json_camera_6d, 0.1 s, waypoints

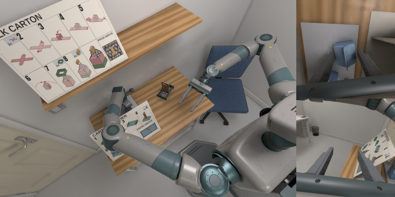R 227 45 850, -60 80 -4, -75 -54 38, 70. L -159 81 1140, 12 47 87, 70 59 -41, 65. Base. Camera 1100, -11 -47 -88
{"right": {"position": [0.227, 0.045, 0.850], "rotation": [-0.283, -0.261, -0.923, -0.751, -0.539, 0.383], "gripper": 0.070}, "left": {"position": [-0.159, 0.081, 1.140], "rotation": [0.709, -0.655, 0.261, 0.696, 0.589, -0.411], "gripper": 0.065}, "base": [0.000, 0.000, 0.000]}

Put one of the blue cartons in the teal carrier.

{"right": {"position": [0.227, 0.045, 0.850], "rotation": [-0.288, -0.254, -0.923, -0.750, -0.539, 0.383], "gripper": 0.070}, "left": {"position": [-0.157, 0.088, 1.153], "rotation": [0.706, -0.658, 0.263, 0.700, 0.591, -0.402], "gripper": 0.059}, "base": [0.000, 0.001, 0.000]}
